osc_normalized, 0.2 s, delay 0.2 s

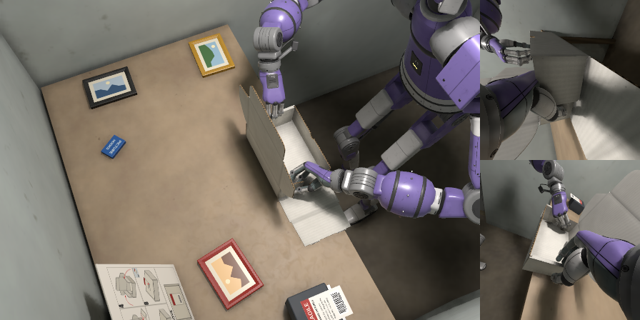R 423 -116 894, 0 0 -100, 28 96 0, 29, tips 15 25 125, 21 68 125, 4 70 126, -12 69 121. L 474 128 832, 79 -3 -62, 5 100 1, 0, tips 15 -37 124, 21 -49 125, 4 -50 125, -13 -49 121. Base. Camera 835 549 2092, -18 -41 -90, -91 41 0

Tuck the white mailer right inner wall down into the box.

[-0.008, 0.002, -0.004, 0.000, 0.000, 0.000, 0.44, 0.000, 0.000, 0.000, 0.000, 0.000, 0.000, 0.003, -0.011, -0.008, 0.000, 0.000, 0.000, -0.008, -0.001, 0.000, 0.000, 0.000, 0.000, 1.00, 0.000, 0.000, 0.000, 0.000, 0.000, 0.000, 0.000, 0.000, 0.000, 0.000, 0.000, 0.000, 0.000, 0.000, 0.000]
